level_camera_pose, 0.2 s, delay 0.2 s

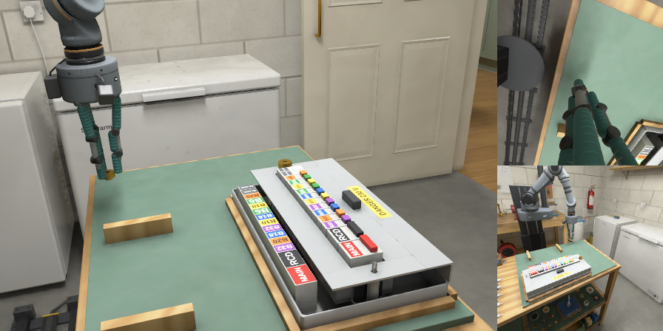R -281 343 809, 0 100 1, 26 -1 97, 22. Base. Camera 428, -2 40 92, 100 5 0
R430586452500600501526499597022 B500500500

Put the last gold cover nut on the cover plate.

R447577439500600500549500587010
